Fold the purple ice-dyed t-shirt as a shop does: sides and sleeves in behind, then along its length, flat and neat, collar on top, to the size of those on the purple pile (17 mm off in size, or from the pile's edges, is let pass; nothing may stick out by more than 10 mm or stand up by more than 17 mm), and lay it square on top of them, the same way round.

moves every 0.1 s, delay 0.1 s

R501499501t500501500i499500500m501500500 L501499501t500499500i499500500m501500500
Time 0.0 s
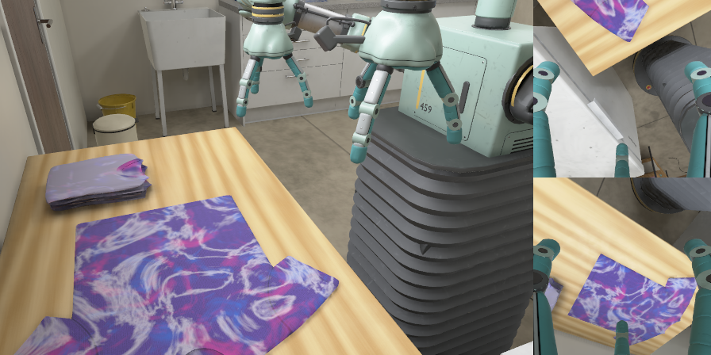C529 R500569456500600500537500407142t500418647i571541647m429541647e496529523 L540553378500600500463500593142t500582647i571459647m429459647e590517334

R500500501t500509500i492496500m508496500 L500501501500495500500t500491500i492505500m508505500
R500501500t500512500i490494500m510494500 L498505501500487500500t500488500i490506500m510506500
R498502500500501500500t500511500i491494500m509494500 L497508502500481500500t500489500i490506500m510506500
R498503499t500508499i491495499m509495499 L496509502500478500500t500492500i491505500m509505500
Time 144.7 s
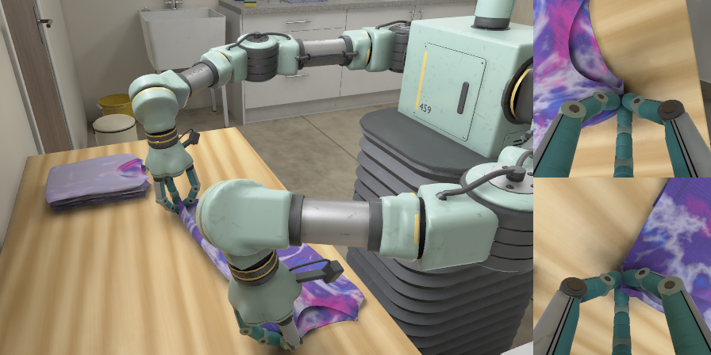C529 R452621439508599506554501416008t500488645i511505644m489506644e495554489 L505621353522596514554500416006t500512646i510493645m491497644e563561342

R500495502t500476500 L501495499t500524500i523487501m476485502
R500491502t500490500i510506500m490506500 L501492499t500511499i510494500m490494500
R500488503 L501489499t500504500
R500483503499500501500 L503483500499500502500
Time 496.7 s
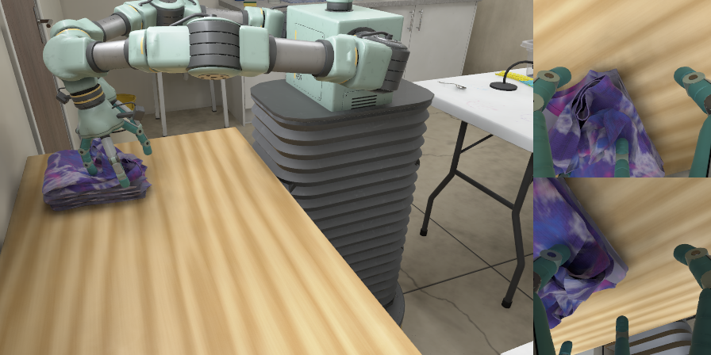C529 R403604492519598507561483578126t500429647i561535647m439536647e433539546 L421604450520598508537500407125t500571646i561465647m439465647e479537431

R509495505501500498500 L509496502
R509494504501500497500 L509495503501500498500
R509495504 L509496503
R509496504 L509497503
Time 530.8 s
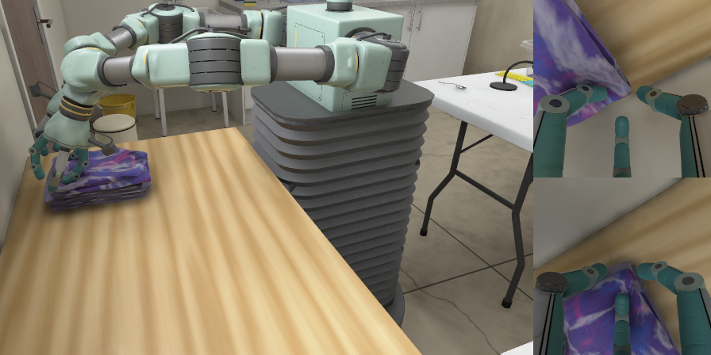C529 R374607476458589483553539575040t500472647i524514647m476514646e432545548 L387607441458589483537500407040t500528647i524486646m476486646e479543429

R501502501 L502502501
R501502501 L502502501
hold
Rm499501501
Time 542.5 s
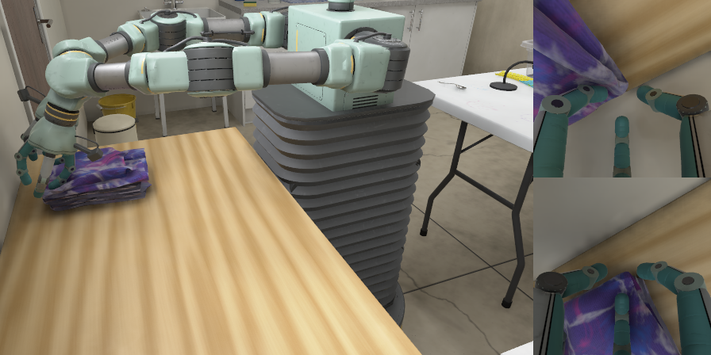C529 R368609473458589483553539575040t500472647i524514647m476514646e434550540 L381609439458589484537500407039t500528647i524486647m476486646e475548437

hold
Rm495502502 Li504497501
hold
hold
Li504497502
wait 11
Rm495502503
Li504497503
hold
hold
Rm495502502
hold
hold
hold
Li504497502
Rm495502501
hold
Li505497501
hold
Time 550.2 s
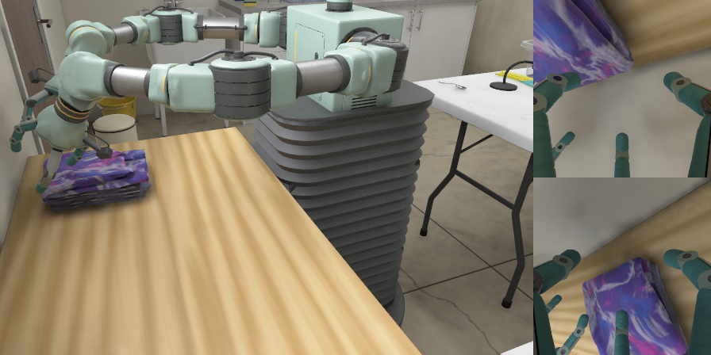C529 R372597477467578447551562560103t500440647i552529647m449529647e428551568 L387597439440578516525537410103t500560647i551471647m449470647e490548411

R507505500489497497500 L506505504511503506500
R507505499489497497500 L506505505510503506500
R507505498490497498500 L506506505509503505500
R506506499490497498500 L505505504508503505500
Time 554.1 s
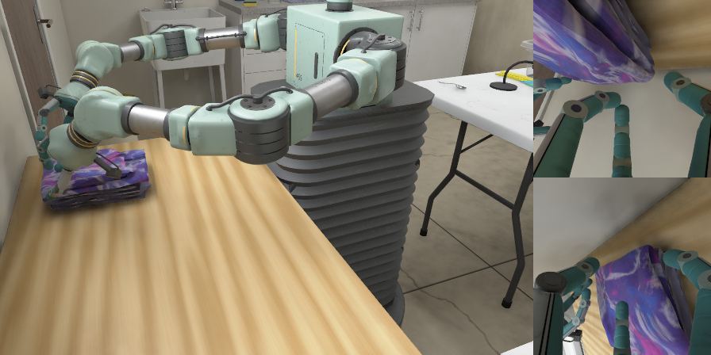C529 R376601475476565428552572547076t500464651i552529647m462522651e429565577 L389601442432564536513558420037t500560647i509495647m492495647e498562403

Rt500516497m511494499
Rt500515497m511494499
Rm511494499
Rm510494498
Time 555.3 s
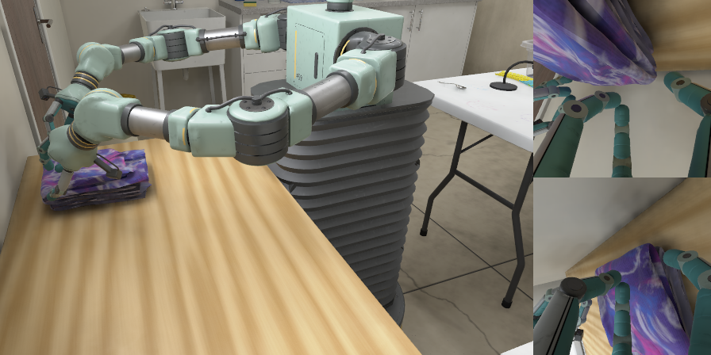C529 R376601475476564427552572546037t500490646i552529647m492505647e429566577 L389602443433564537513559420037t500560647i509495647m492495647e497563404

R505504496 L501503506
R505503495 L501502507
R505502495 L500503507
R504501494 L500502508
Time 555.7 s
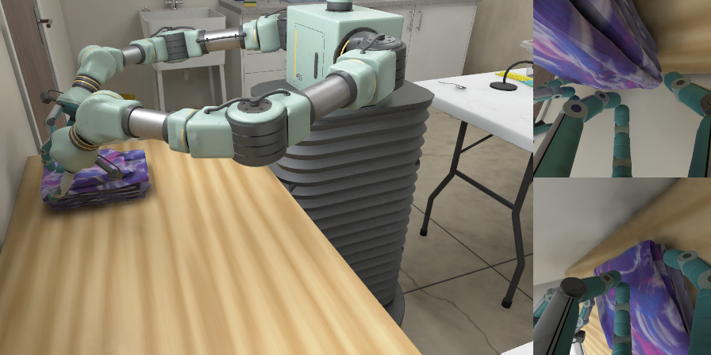C529 R378603473476564427552572546037t500490646i552529647m492505647e429566577 L389603445432564537513559420037t500560647i509495647m492495647e497564404

R504501494 L499501507
R504500494 L499500508
R505499494 L499500508
R504499494 L499499508
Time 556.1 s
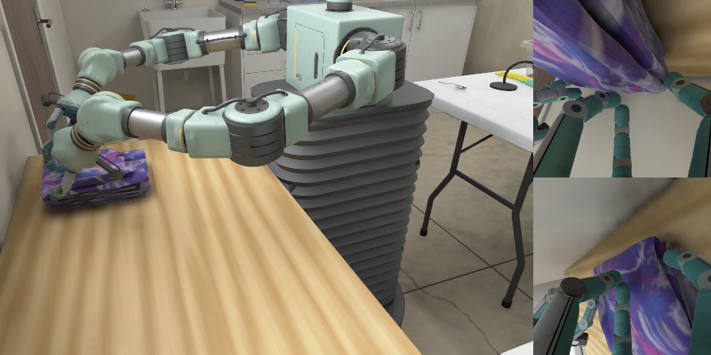C529 R379604471476564427552572546037t500490646i552529647m492505647e429567575 L388604447433564537513559420037t500560647i509495647m492495647e496564406

R504499493 L499499507
R503499493 L498498507
R503499494 L498498507
R503498496
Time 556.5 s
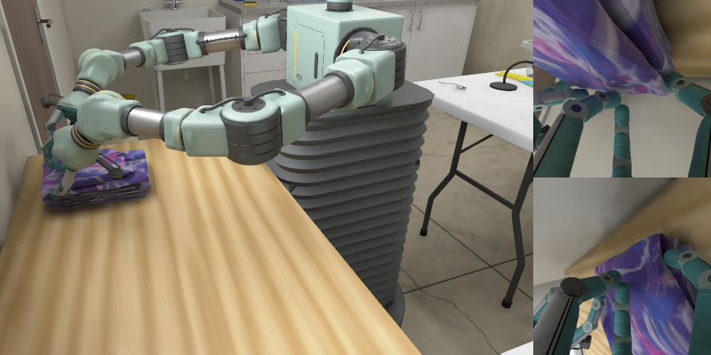C529 R380604468476564427552572546037t500490646i552529647m492505647e429567573 L387604449432564536513559420037t500560647i509495647m492495647e494564407

hold
L501499502
hold
hold
hold
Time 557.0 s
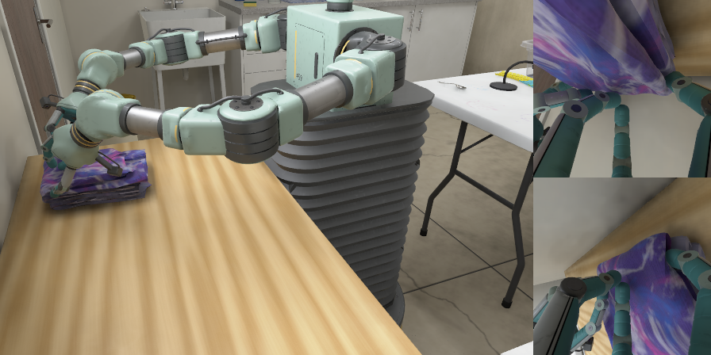C529 R380604467476564427552572546037t500490646i552530647m492505647e429567572 L386604451433564536513559420038t500561647i509495647m492495647e494564408

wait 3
R500499500 L500498501
R499499500
R499498499 L499498500
R499498500 L499498499
R499497499 L498498499
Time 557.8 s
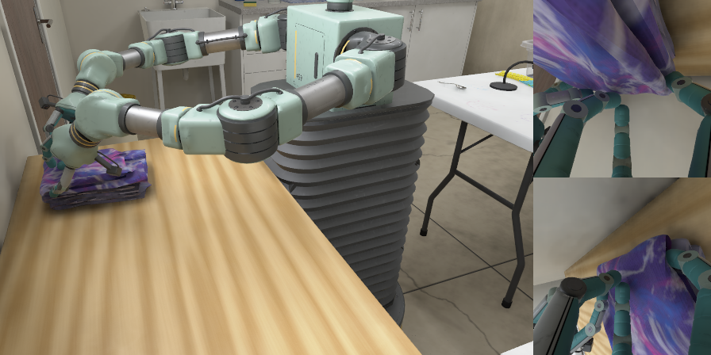C529 R379604467476564427552572546037t500490646i552530647m492505647e429567572 L386604451433564537513559420038t500561647i509495647m492495647e493564408

R499498500
R499498499 L499498500
R499498500 L499498500
R499498499 L498497500
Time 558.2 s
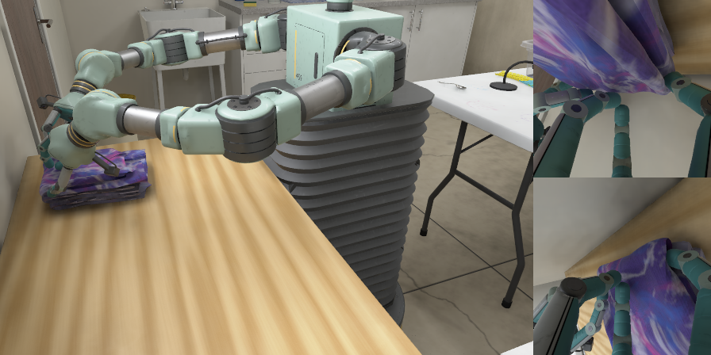C529 R378604467476564427552572546037t500490646i552530647m492505647e429567571 L385604450433564537513559420037t500560647i509495647m492495647e493564409

R499498499
R499498499 L499497500
R499498500 L499498499
R500498500
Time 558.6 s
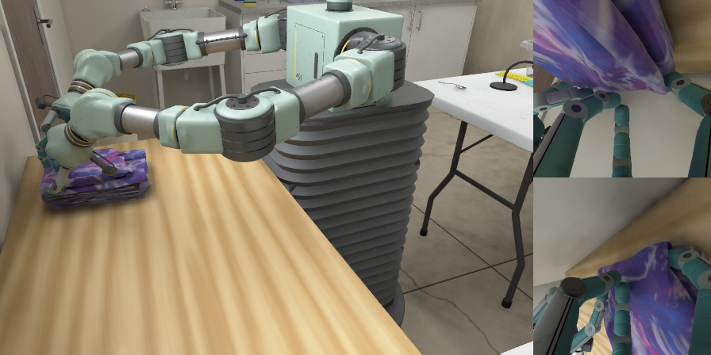C529 R377604466476564427552572546037t500490646i552530647m492505647e429567570 L384604450433564537513559420037t500560647i509495647m492495647e492564409

hold
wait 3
R503499500 L503499502
R505499501 L505499503
R507499501 L506499505
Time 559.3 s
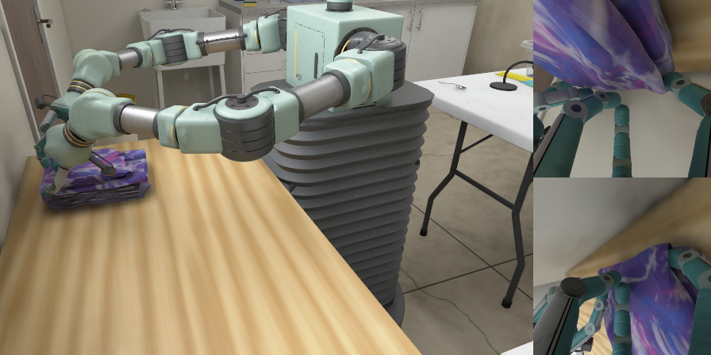C529 R377604466476564427552572546037t500490646i552530647m492505647e429567569 L383604450433564537513559420037t500560647i509495647m492495647e492564410

R507499501 L506499505
R505499499 L502499504
R501499498 L499499502
R498499496 L496499501
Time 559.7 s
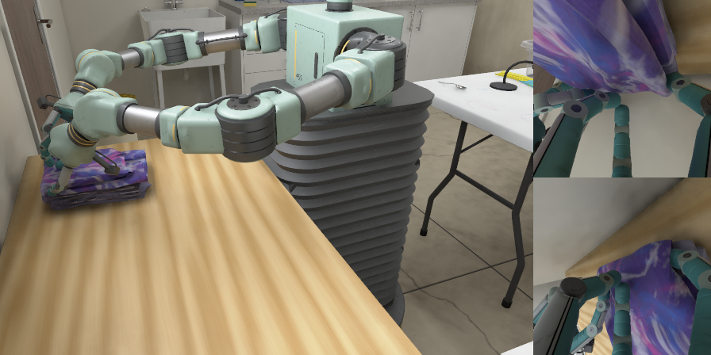C529 R379604466476564427551572546037t500490646i552529647m492505647e429567570 L385604451432564537513559420037t500560647i509495647m492495647e493564409

R497499496 L496498501
R500499497 L498498502
R503498500 L502498502
R505498500 L504499503
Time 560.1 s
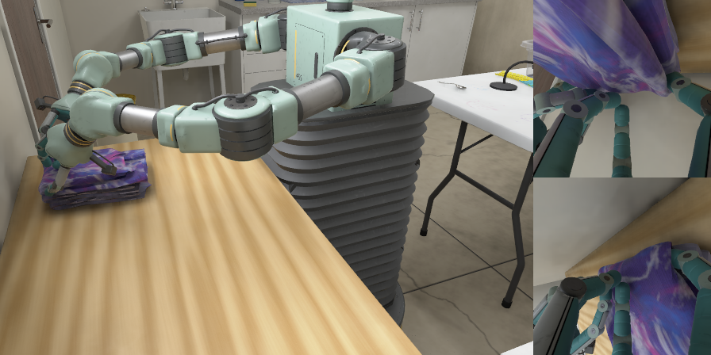C529 R378604465476564427552572546037t500490646i552529647m492505647e429567568 L383604451433564537513559420037t500560647i509495647m492495647e491564410

R506498501 L505499503
R503499499 L502499503
R501499499 L500498502
R499499497 L497498501
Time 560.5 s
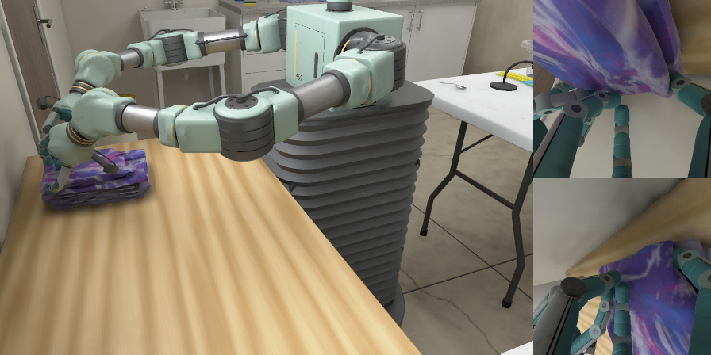C529 R379604465476564427552572546037t500490646i552529647m492505647e429567569 L384604452432564537513559420037t500560647i509495647m492495647e492564410

R499499498 L497498501
R499498498
L500499501
hold
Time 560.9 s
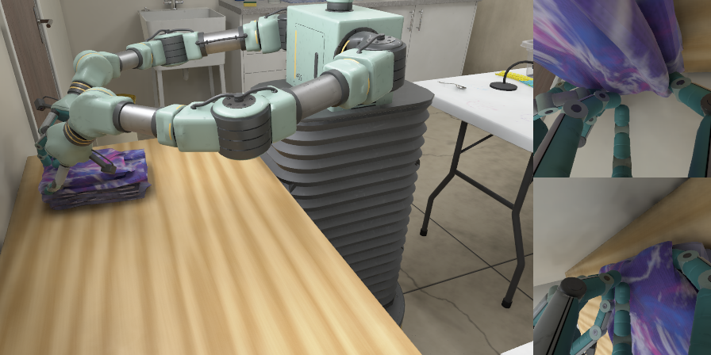C529 R378604464476564427552572546037t500490646i552529647m492505647e429567568 L383604452433564537513559420037t500560647i509495647m492495647e491564411

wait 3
R501499500
R500499500 L500498500
R499499500 L499498500
R499498500 L498498500
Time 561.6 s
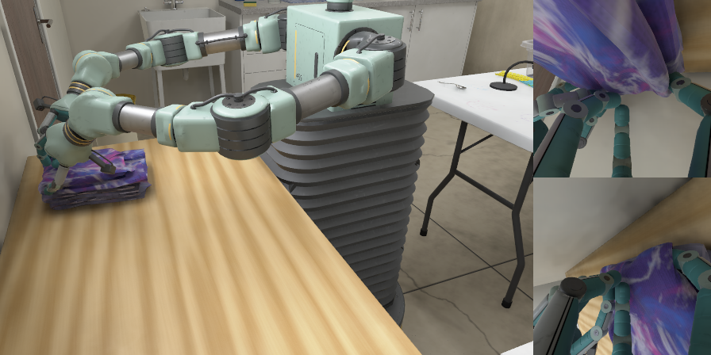C529 R378604464476564427552572546037t500490646i552529647m492505647e429567567 L382604452433564537513559420037t500560647i509495647m492495647e490564411

R499498499 L499498500
R499498499 L499498500
R499498499 L499498499
hold
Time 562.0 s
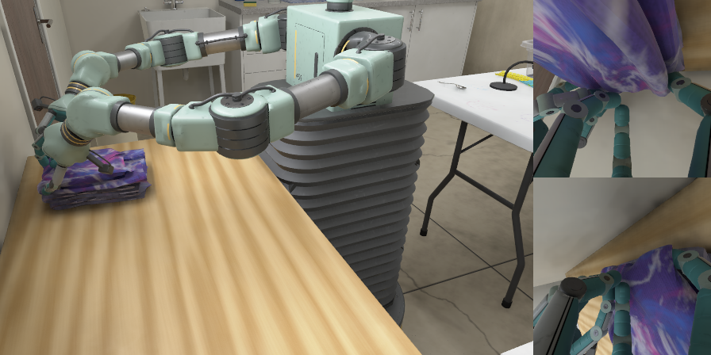C529 R377604463476564427552572546037t500490646i552530647m492505647e429567566 L381604452433564537513559420037t500560647i509495647m492495647e490564412

hold
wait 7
R501499500 L501498500
R500499499 L499498500
R499499499 L498498500
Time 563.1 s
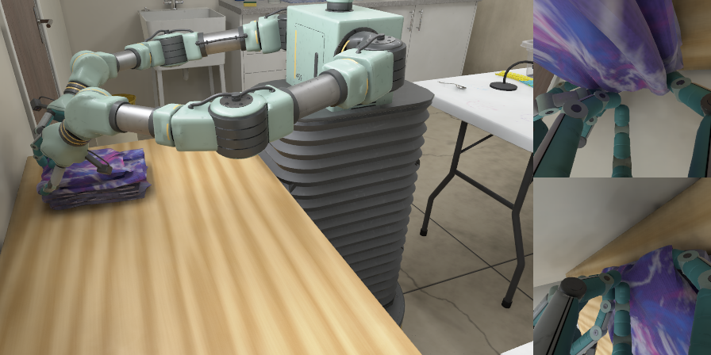C529 R376604463476564427552572546037t500490646i552530647m492505647e429567566 L381604451433564537513559420037t500560647i509495647m492495647e489564412

R499498499 L498499500
R499498499 L498499500
R499498499 L498499500
R498498498 L498498501
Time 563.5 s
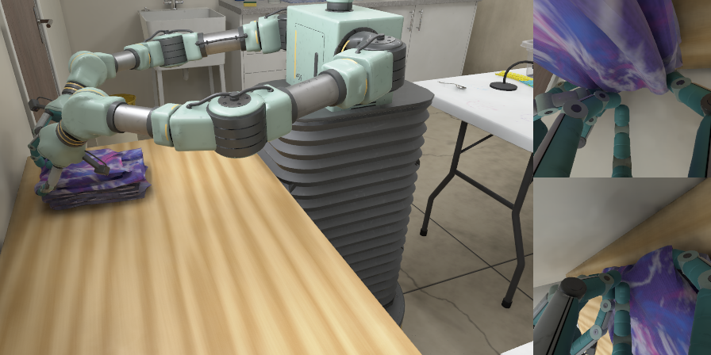C529 R375604463476564427552572546037t500490646i552530647m492505647e429567565 L379604451433564537513559420037t500560647i509495647m492495647e489564413

L499498500
R499498498 L499498500
R499499499 L499498500
hold
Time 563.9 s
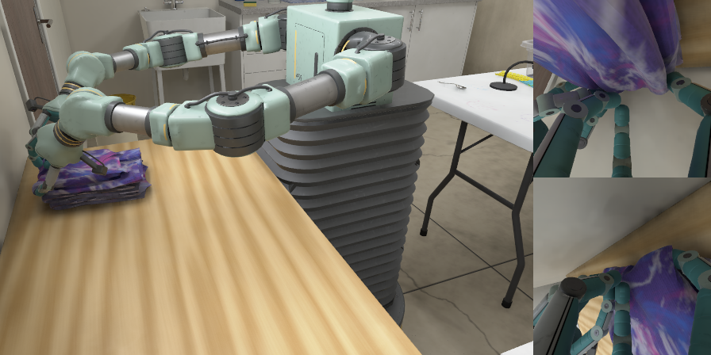C529 R374604462476564427552572546037t500490646i552530647m492505647e429567563 L378604451433564537513559420037t500560647i509495647m492495647e488564414

hold
L501499500
hold
hold
hold
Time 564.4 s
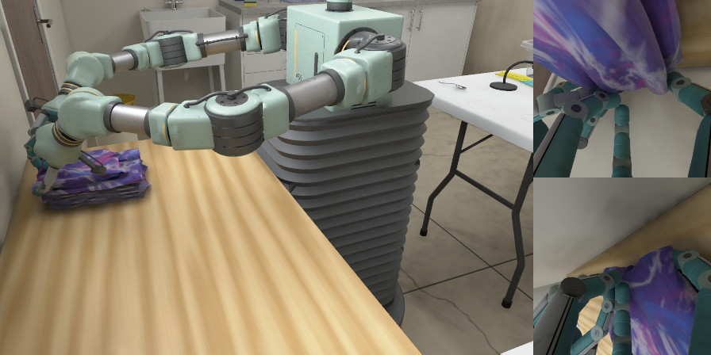C529 R374604462476564427552572546037t500490646i552530647m492505647e430567562 L378604451433564537513559420037t500560647i509495647m492495647e487564415

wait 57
R500498500 L501498501
R499498500 L500498500
R498498499 L499498500
R498498499 L499498500
R499498499 L499498500
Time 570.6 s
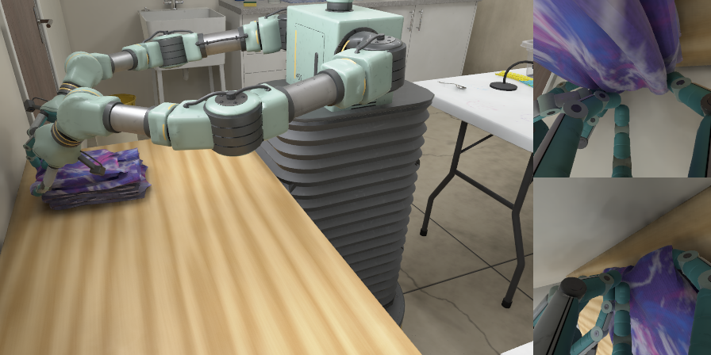C529 R373604461476564427552572546037t500490646i552530647m492505647e430567562 L377604450433564537513559420037t500560647i509495647m492495647e487564415

R499498499
R499498499 L499499500
R498498499
L500499500
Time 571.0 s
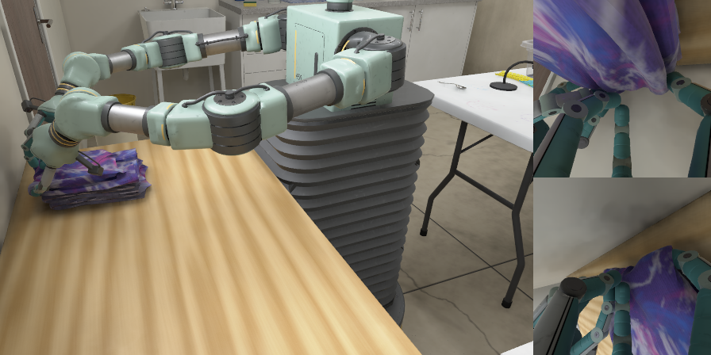C529 R372604461476564427552572546037t500490646i552530647m492505647e430566560 L377603450433564537513559420037t500560647i509495647m492495647e486564416

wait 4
R502499501
hold
hold
hold
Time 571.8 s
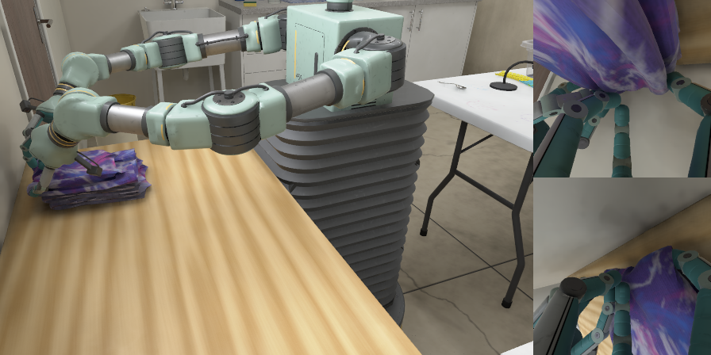C529 R371604461476564427552572546037t500490646i552530647m492505647e430566559 L376604450433564537513559420037t500560647i509495647m492495647e486564417

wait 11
R501498503 L503498499
R500498505 L503498497
R499498507 L504498495
R499498507 L504498494
R499499508 L504499494
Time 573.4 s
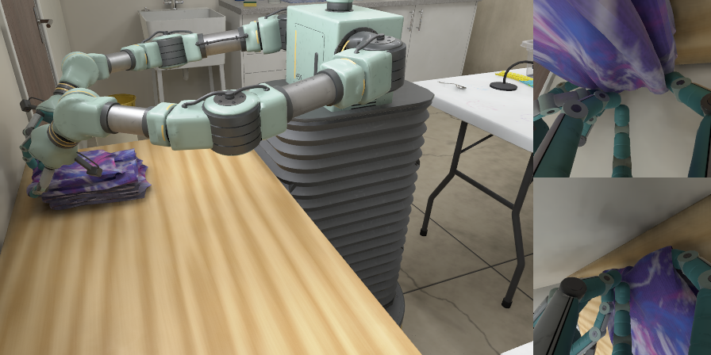C529 R371604462476564427552572546037t500490646i552530647m492505647e430566560 L376603449433564537513559420037t500560647i509495647m492495647e487564416

R500499506 L504499495
R501499504
hold
hold
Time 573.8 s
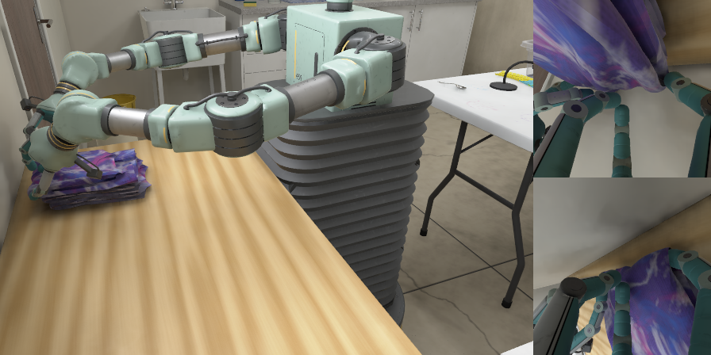C529 R370604464476564427552572546037t500490646i552530647m492505647e430567562 L377604447433564537513559420037t500560647i509495647m492495647e487565415

R500499504 L503499497
R499499509 L505499493
R497498513 L506498490
R497497514 L507495489
R497493514 L507492491
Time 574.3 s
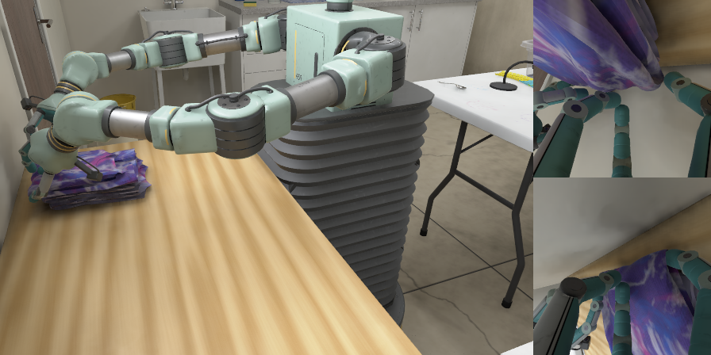C529 R369604466476564427552572546037t500490646i552530647m492505647e430567563 L378604445433564537513559420037t500560647i509495647m492495647e489565414

R499490513 L508488492
R501486512 L508485494499500500500
R502484511501500501500 L509483495498499500500
R504482509503501502500 L509483498496498500500
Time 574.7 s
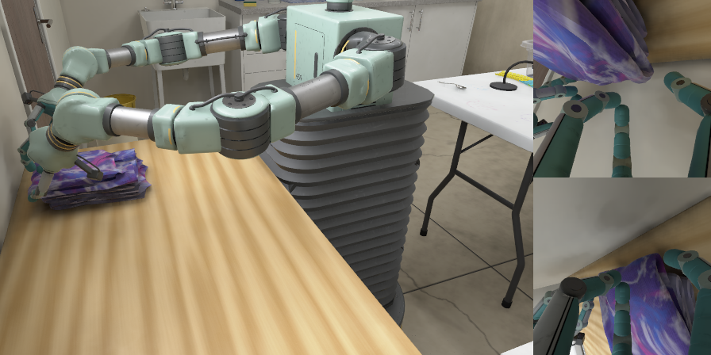C529 R368602471476564427552572546037t500490646i552530647m492505647e429566567 L380601441432564536513559420037t500560647i509495647m492495647e491563411

R506481507504502504500 L509483499495498500500
R508482505505503504500 L508484501494498500500
R508484504505503505500 L508485502494498500500
R507486504505502504500 L507487503494498500500
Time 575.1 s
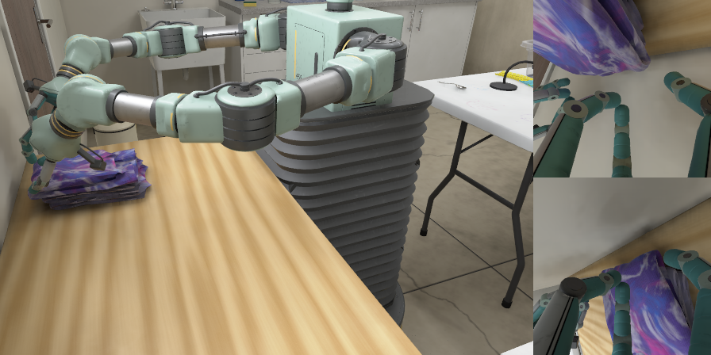C529 R369596473472566430550572548037t500490646i552530647m492505647e429561571 L383595440432566532515555418037t500560647i509495647m492495647e493558408

R506488503504502503500 L507489502495498500500
L505492502
R503496501501501501500
hold
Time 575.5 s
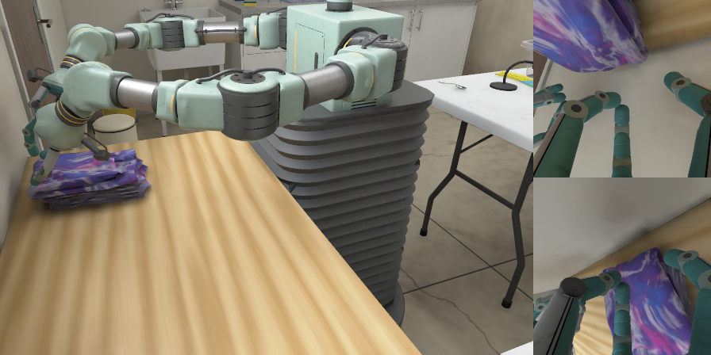C529 R371592474468568434548572550037t500490646i552530647m492505647e428556572 L385592441431568526517549415037t500560647i509495647m492495647e494554407

hold
R502498500
Rt500488500i480489501m487507500 L502499501499500500500t500478500i513492501m486492501
R504498501502500500500t500475500i479488500m478512500 L504499502498499498500t500485500i530483500m469482500
